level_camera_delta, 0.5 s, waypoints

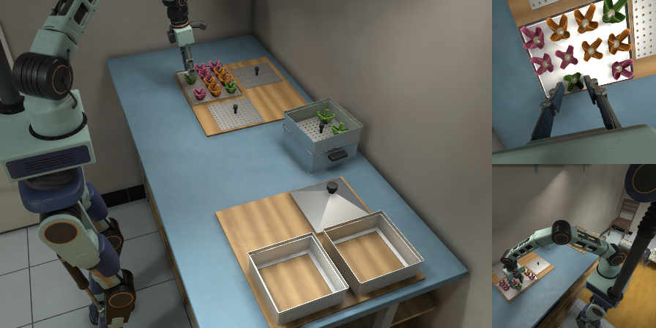R -212 895 1599, 10 99 4, 37 0 -93, 49. Base. Camera 1822, 0 65 76, 100 0 0

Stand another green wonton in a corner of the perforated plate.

R500515500500500501500 B500500500
